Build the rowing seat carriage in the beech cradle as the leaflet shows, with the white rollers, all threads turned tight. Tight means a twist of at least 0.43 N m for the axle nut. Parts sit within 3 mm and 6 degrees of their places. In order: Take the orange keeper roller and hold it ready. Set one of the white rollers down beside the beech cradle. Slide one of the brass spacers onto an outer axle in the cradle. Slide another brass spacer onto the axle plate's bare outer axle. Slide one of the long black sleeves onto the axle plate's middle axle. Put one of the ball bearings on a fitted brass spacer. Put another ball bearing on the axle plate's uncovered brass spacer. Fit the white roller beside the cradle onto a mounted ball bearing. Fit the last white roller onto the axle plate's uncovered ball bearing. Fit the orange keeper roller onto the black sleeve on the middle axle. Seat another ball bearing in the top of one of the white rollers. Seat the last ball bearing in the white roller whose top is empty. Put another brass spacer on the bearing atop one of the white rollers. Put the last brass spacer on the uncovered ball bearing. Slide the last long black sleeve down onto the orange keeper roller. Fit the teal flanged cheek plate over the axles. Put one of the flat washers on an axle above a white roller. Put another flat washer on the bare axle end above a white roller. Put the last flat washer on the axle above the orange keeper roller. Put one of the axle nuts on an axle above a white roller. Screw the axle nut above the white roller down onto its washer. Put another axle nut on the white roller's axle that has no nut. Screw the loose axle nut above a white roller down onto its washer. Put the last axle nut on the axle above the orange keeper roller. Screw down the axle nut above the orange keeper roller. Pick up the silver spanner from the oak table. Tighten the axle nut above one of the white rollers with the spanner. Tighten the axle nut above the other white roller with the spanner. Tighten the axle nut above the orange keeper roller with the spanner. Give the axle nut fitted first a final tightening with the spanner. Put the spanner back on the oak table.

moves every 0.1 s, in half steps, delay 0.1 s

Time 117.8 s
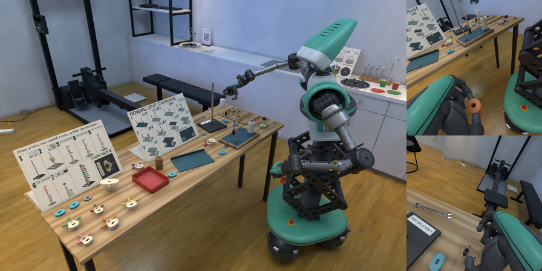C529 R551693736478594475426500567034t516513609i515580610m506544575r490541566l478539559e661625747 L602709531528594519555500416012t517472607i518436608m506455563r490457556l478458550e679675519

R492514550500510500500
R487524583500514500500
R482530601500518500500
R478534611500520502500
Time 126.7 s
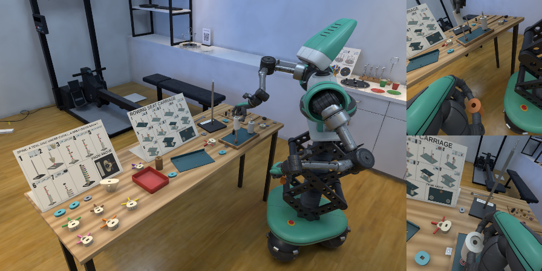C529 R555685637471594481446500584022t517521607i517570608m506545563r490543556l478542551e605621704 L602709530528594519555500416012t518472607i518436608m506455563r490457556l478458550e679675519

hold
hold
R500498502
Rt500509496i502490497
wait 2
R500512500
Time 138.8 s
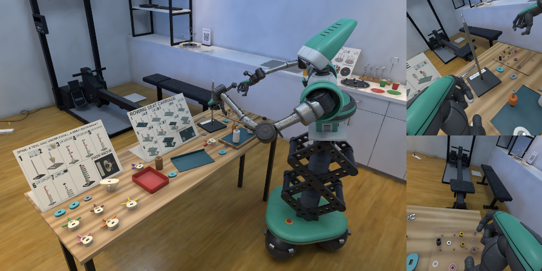C529 R576687748468594488465500594034t516513610i515580610m506544574r490540566l479539560e682624748 L532673647531594515543500410019t517477607i517430608m506456575r490460566l479461560e579663563

B501500434
B501500428
B501500423
B501501419
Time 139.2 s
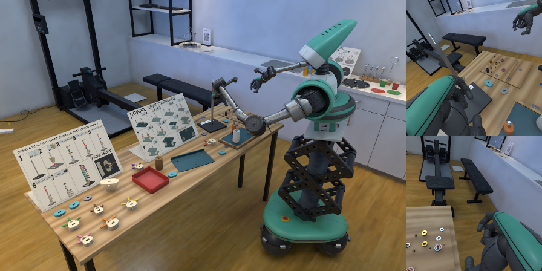C529 R604687765467594495484500599034t516513610i515580610m506544574r490540566l479539560e708624743 L540673675533594508524500403019t517477607i517430608m506456575r490460566l479461560e569663583

B501501416
B501500414
B501500414
B501500415
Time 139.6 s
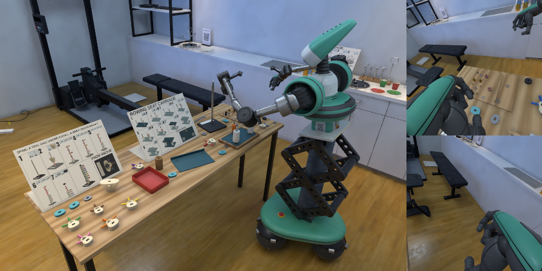C529 R636687777466594502506500600034t516513610i515580610m506544574r490540566l479539560e730624735 L555673702534594501503500400019t517477607i517430608m506456575r490460566l479461560e564663603

B501500417
B501500420
B500501424
B501501429
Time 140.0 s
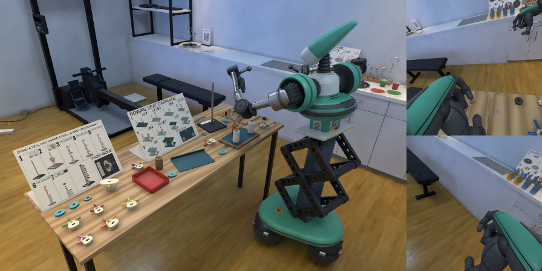C529 R678688781468594510531500595034t516513610i515580610m506544574r490540566l479539560e761624714 L580673730533594492477500403019t517477607i517430608m506456575r490460566l479461560e564663635

B501500436
B501500444
R500500500500502500500 B500500452
B500500460
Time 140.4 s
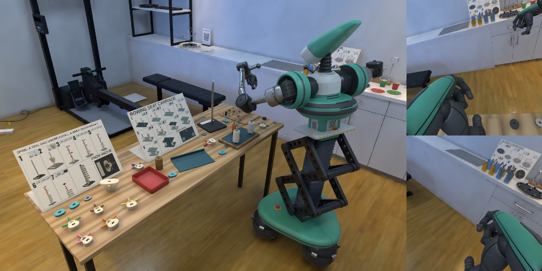C529 R705688778470594516547500588034t516513610i515580610m506544574r490540566l479539560e775624698 L600673744531594487461500408019t517477607i517430608m506456575r490460566l479461560e568663653

B500500470
B501500480
B500500490
hold
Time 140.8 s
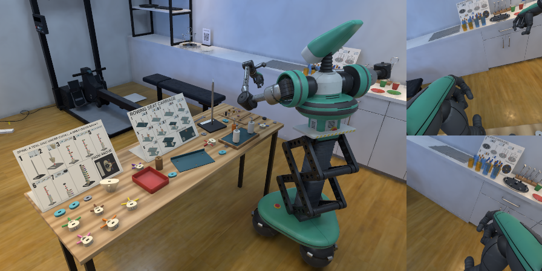C529 R715687776471594518553500585034t516513610i515580610m506544574r490540566l479539560e780624691 L608673749531594485455500411019t517477607i517430608m506456575r490460566l479461560e571663660

R500500500
hold
hold
hold
L484520493
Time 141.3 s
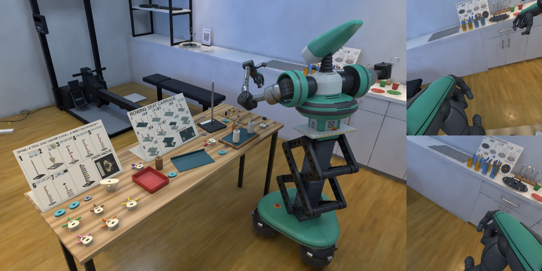C529 R715687775471594518553500585034t516513610i515580610m506544574r490540566l479539560e780624691 L608673748531594485455500411019t517477607i517430608m506456575r490460566l479461560e571663660

L463542485500502500500
L441566478500504500500
L429580473500506500500
L421592469500506500500
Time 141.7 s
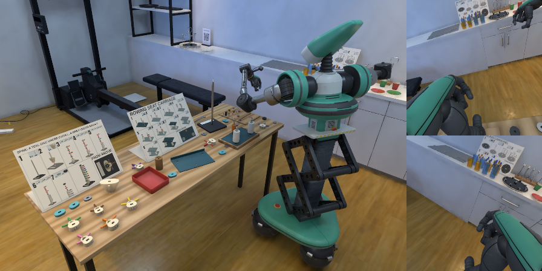C529 R715687775471594518553500585034t516513610i515580610m506544574r490540566l479539560e780624691 L600683745530594485453500411019t517477607i517430608m506456575r490460566l479461560e568667653

L419594469500504500500
L419594469500504500500
L419594469500506500500
L421590471500506500500
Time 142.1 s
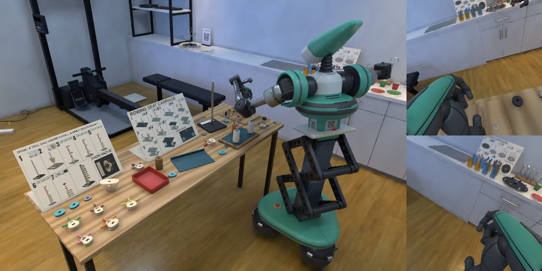C529 R715687775471594518553500585034t516513610i515580610m506544574r490540566l479539560e780624691 L583702739530594484450501413019t517477607i517430608m506456575r490460566l479461560e566671645

L429586473500504500500
L449574480
L472558487500502502500
L490532496
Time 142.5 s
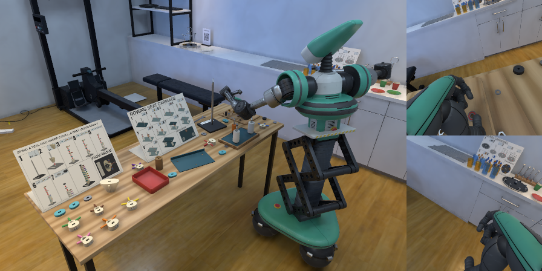C529 R715687776471594518553500585034t516513610i515580610m506544574r490540566l479539560e780624691 L570719734530594483448501415019t517477607i517430608m506456575r490460566l479461560e566672644

L498512498
L500500500
hold
L500500502
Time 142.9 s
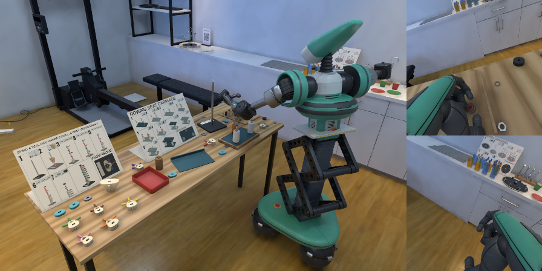C529 R715687775471594518553500585034t516513610i515580610m506544574r490540566l479539560e780624691 L570722734529594482448500415019t517477607i517430608m506456575r490460566l479461560e566672644

L498508512498498500500
L497516520498494500500
L497520518
L498520508
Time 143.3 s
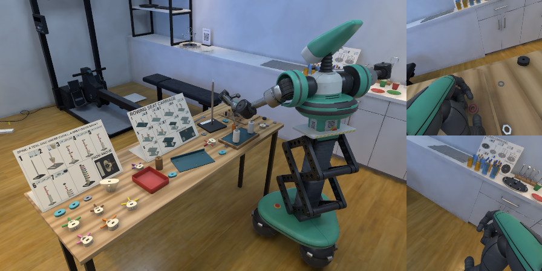C529 R715688776471594518553500585034t516513610i515580610m506544574r490540566l479539560e780624692 L569725737530594482450499414019t517477607i517430608m506456575r490460566l479461560e568671648

L500512504
L500504500500498500500
hold
Lt500497500i500503500
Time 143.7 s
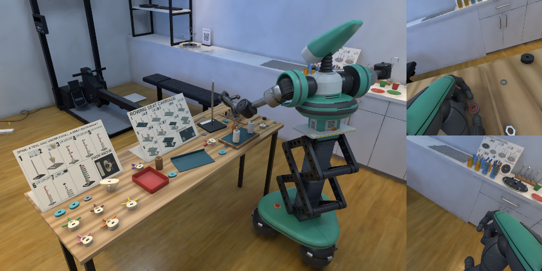C529 R715687776471594518553500585034t516513610i515580610m506544574r490540566l479539560e780624692 L569726737530594482450499413019t517477607i517430608m506456575r490460566l479461560e569671649

Lt500495500i500505500
Li500505500
Lt500497500i500505500
Li501505500
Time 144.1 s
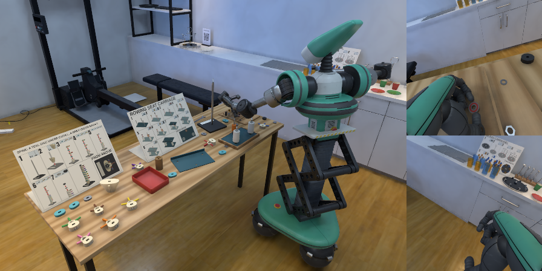C529 R715687776471594518553500585034t516513610i515580610m506544574r490540566l479539560e780624692 L569726737530594482451499413012t517473607i517434608m506456574r490460566l479461560e569671649

Lt501498500i501505500
Lt501498500i501505500
Lt500497500i500505500
Lt500499500i500503500
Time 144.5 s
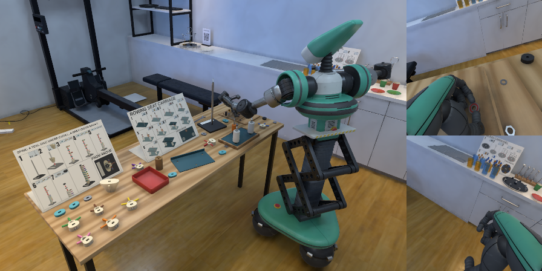C529 R715687776471594518553500585034t516513610i515580610m506544574r490540566l479539560e780624691 L569726737530594483451500413008t518471607i518440609m506456574r490460566l479461560e569671649

Lt500498498i500502498m500500499r500500499
Lt500496497i501505496m500500497r500500497l500500497
hold
L500500500t500495498i501507497m500500497r500500497l501500497
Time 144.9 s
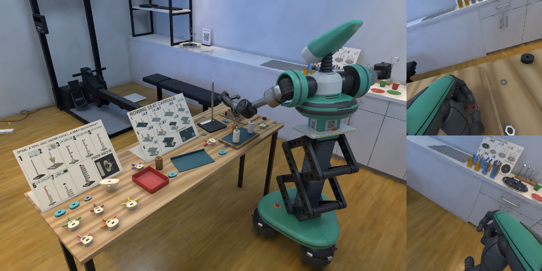C529 R715688776471594518553500585034t516513610i515580610m506544574r490540566l479539560e780624692 L569726737530594482451499413007t518470607i518439608m506456572r490460564l479461557e569671649

Lm500500497r500500497l501499498
Lm500500497r500500497l501499498
hold
Lm500500497r500500497l500500498
hold
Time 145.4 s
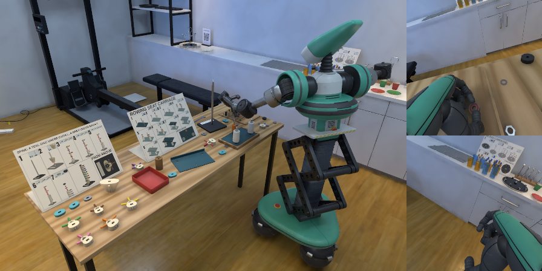C529 R715687775471594518553500585034t516513610i515580610m506544574r490540566l479539560e780624692 L569726737530594482451499413007t518470607i518439608m506456568r490460560l479460555e569671649

Lm500500497r500499497l500500498
hold
Lm500500497r500499498l500499498
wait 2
L500480498m500499499r499499499l500499499
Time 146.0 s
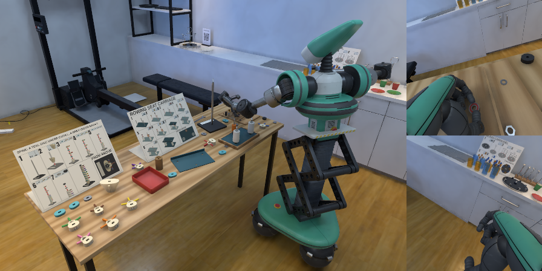C529 R715687775471594518553500585034t516513610i515580610m506544574r490540566l479539560e780624692 L569726737530594482451499413007t518470607i518439608m506456564r490459557l478459552e569671649

L498460494500496500500
L493440484502490500500
L493430470500484500500t499496497r500498499
L488414454500476500500
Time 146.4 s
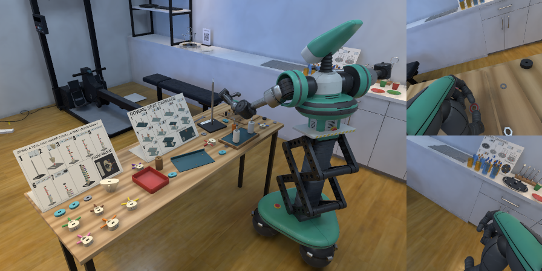C529 R715688776471594518553500585034t516513610i515580610m506544574r490540566l479539560e780624692 L568717735530594484455500411007t518470607i518439608m506455563r490458556l478458551e564672641

L484402441500468498500e451486404
L481396431500462498500
L481398423500462498500
L483410409500466498500
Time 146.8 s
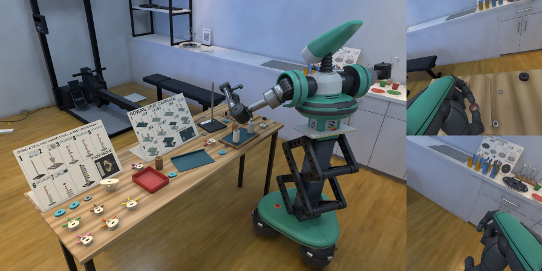C529 R715688776471594518553500585034t516513610i515580610m506544574r490540566l479539560e780625691 L565698723533594492476500403007t518470607i518439609m506455563r490457555l478458551e555667620

L486426398498470498500e476454379
L492450394498478498500e500474386
L496472394498486498500e524504397
L494492388498492498500e549530404
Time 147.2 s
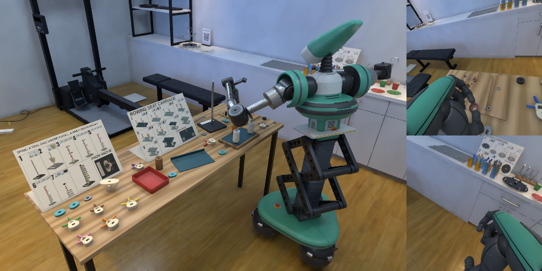C529 R715687775471594518553500585034t516513610i515580610m506544574r490540566l479539560e780624691 L564684703534594499495501400007t518470607i518439609m506455563r490457555l478458551e554662596

L494508378
L489516372498504500500
L485520370498514500500
L477522373498526500500
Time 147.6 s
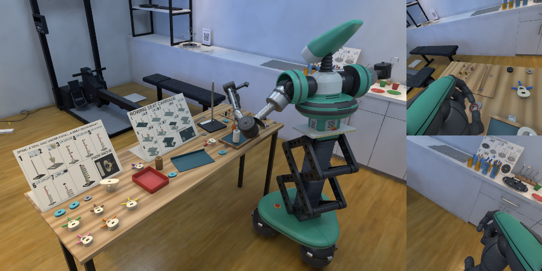C529 R715688775471594518553500585034t516513610i515580610m506544574r490540566l479539560e780624692 L562685678534594500496501400007t518470607i518439609m506455563r490457555l478458551e570671578

L470524377498536498500
L462524381498546498500
L458522387498552498500
L463518403498550498500e485464477
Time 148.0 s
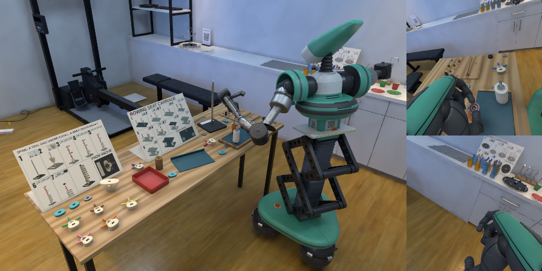C529 R715687775471594518553500585034t516513610i515580610m506544574r490540566l479539560e780624691 L556690653532594491470501404007t518470607i518439609m506455563r490457555l478458551e576671571

L469514427500542500500e477450475
L478510455500528500500e481462483
L489504480e490480494
hold
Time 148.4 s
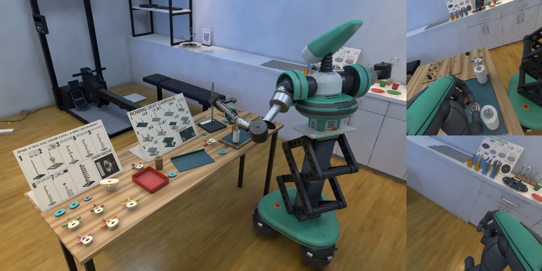C529 R715687775471594518553500585034t516513610i515580610m506544574r490540566l479539560e780624692 L551692640529594483448501415007t518470607i518439609m506455563r490457555l478458551e573664567

L500498500498500500500
hold
hold
L510502496e506496490
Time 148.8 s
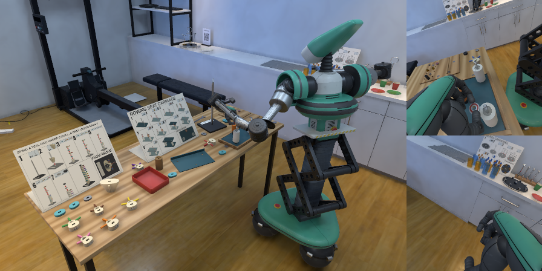C529 R715688775471594518553500585034t516513610i515580610m506544574r490540566l479539560e780624692 L551692640529594482448500415007t518470607i518439609m506455563r490457555l478458551e573664567

L524502487e515486475
L529506485e519486473
L522510489
L512516494
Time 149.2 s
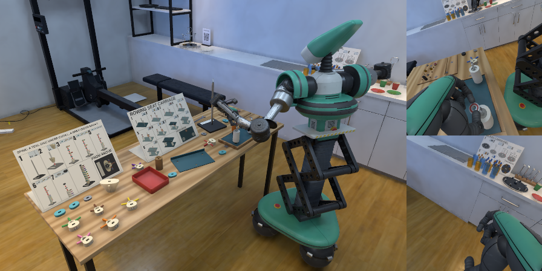C529 R715687776471594518553500585034t516513610i515580610m506544574r490540566l479539560e780624692 L554693638529594482447500415007t518470607i518439609m506455563r490457555l478458551e575662564

L504516498
L500512500
hold
hold
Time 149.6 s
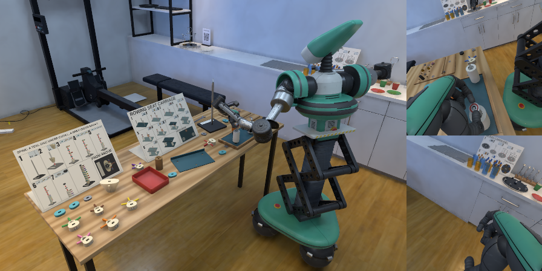C529 R715687776471594518553500585034t516513610i515580610m506544574r490540566l479539560e780625691 L556696637529594482448500415007t518470607i518439609m506455563r490457555l478458551e577663563

L500500500
L500514500
L500530500
L500532500
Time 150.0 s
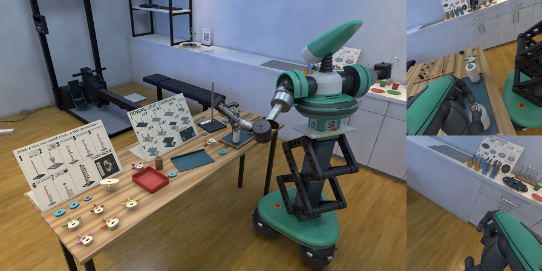C529 R715687775471594518553500585034t516513610i515580610m506544574r490540566l479539560e780624691 L556698637529594482447500415007t518470607i518439609m506455563r490457555l478458551e577663563

L500524500t499497498i501505498
L500514500t500499499i501502499
Lt500501500i500499500
Lt500502500
